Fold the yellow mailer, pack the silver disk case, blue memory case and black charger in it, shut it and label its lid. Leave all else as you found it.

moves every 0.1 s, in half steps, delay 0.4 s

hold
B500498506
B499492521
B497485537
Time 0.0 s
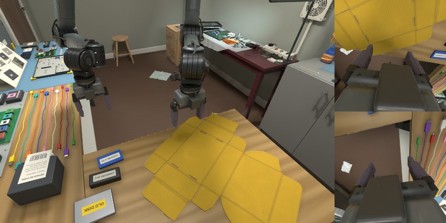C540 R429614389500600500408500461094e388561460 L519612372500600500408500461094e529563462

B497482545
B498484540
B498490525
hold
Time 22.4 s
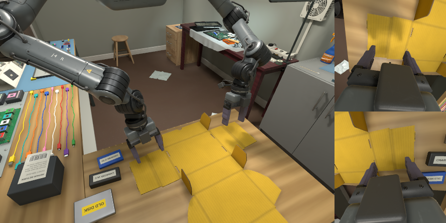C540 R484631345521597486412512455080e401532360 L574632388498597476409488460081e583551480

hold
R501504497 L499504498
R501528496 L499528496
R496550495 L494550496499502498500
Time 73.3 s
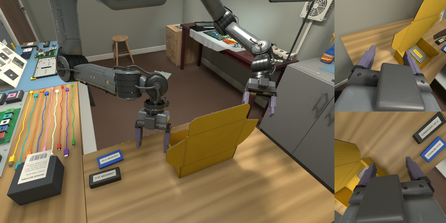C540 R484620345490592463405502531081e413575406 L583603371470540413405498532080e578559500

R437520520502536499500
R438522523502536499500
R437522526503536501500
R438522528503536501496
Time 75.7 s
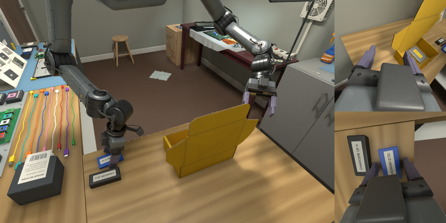C540 R445645353469594484454500589072e395576418 L583603371470540413405498532080e578559501

R500500500500500500495
hold
R500500500500500500495
hold
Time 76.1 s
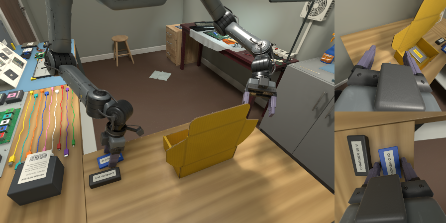C540 R445645353469594484454500589062e395576418 L583603371470540413405498532080e578559501

R500500500500500500495
hold
R502492499
R506456498500500500505
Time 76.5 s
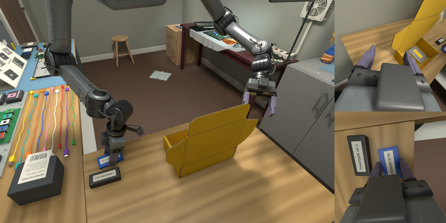C540 R445645353469594484454500589052e395576418 L583603371470540413405498532080e578559501

R509420497500498500500
R520424491500488500500e531510517
R535444484500478500500
R547460477501470502500
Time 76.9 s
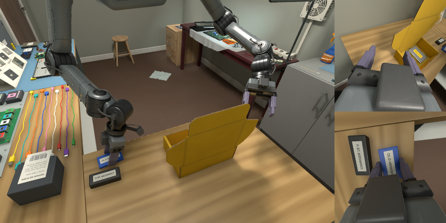C540 R445640353469594484454500589051e396576420 L583603371470540413405498532080e578559501

R555472475501466502500
R557478476500464500500
R560480477499464498500
R561482481500466500500
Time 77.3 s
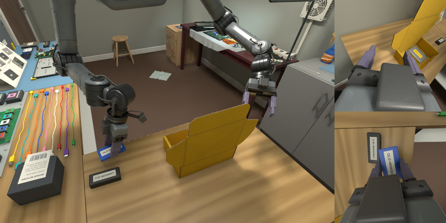C540 R451628350471594480444500583051e401578421 L583603371470540413405499532080e578559501

R562482485500466500500
R563486493499464498500
R562492502500464500500
R563494506500466500500
